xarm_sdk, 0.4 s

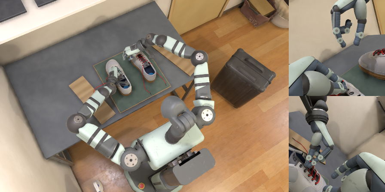R 602 -72 938, 4 30 -95, 27 91 30, 9, tips 13 24 105, 13 54 105, 5 37 62, -8 34 56. L 572 -5 884, 14 -53 -84, -95 17 -27, 0, tips 11 -36 106, 14 -43 105, 6 -37 57, -8 -35 51. Base. Camera -30 280 2260, 27 -23 -94, -51 -86 6
right.set_servo_cartesian([602.3, -71.8, 937.5, 162.3, -2.4, 164.2])
right.set_gripper_position(90)
right.move_thumb(12.9, 24.4, 104.5)
right.move_index(13.1, 54.5, 105.2)
right.move_middle(5.3, 36.5, 62.5)
right.move_ring(-8.3, 33.5, 55.6)
left.set_servo_cartesian([572.3, -4.8, 883.6, -162.0, -28.5, -109.3])
left.set_gripper_position(0)
left.move_thumb(11.3, -35.6, 105.5)
left.move_index(14.0, -42.6, 105.3)
left.move_middle(5.6, -36.8, 56.7)
left.move_ring(-8.4, -35.0, 50.6)
base.move(0.0, 0.0, 0.0)

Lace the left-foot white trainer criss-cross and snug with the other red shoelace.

right.set_servo_cartesian([602.2, -71.7, 937.5, 162.3, -2.4, 164.2])
right.set_gripper_position(92)
right.move_thumb(12.9, 23.7, 104.1)
right.move_index(12.8, 54.8, 105.3)
right.move_middle(5.3, 36.7, 62.1)
right.move_ring(-8.3, 33.5, 55.7)
left.set_servo_cartesian([572.2, -4.6, 907.0, -160.4, -40.2, -103.0])
left.move_thumb(13.3, -44.6, 102.5)
left.move_index(15.0, -35.2, 102.5)
left.move_middle(5.5, -36.8, 56.6)
left.move_ring(-8.4, -35.0, 50.5)
